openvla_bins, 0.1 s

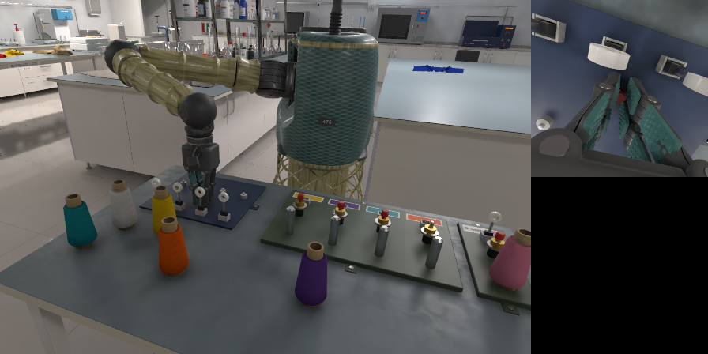R -166 51 879, -3 90 43, -94 -17 30, 11. Camera 455, 3 -90 -43

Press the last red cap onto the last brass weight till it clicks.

128 123 126 128 128 128 1
